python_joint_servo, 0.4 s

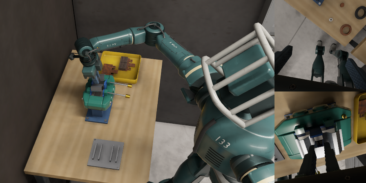R joints 84 77 -83 84 -92 103 31, 397 -517 201, -20 -4 -98, -39 -91 12, 17. L joints 104 50 -83 112 106 -103 65, 400 196 326, 0 0 -100, 0 -100 0, 110. Torso joints 430. Base. Camera 531 460 1243, -21 -62 -75, -96 28 4
right.servo_j([1.474, 1.347, -1.456, 1.473, -1.608, 1.795, 0.537])
right.gripper.move(0.017)
left.servo_j([1.823, 0.865, -1.447, 1.956, 1.847, -1.796, 1.133])
left.gripper.move(0.110)
torso.move(0.430)
base.move(0.000, 0.000, 0.000)

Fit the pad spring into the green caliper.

right.servo_j([1.410, 1.451, -1.472, 1.654, -1.680, 1.592, 0.626])
right.gripper.move(0.000)
